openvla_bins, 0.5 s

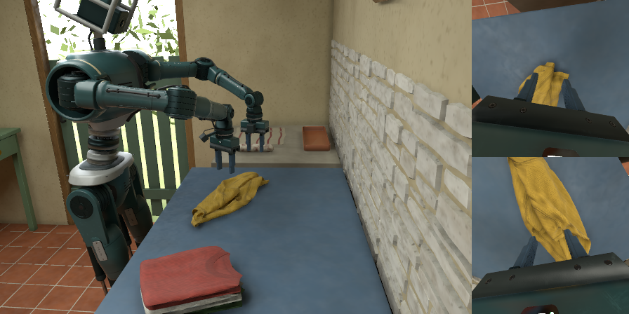R -38 41 1477, 3 95 32, -72 -20 66, 54. L 82 -37 1689, 4 95 32, 89 12 -44, 47. Base. Camera 1449, -4 -95 -32

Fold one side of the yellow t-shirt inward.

142 135 152 127 87 114 126 131 149 138 128 126 128 103 128 128 128
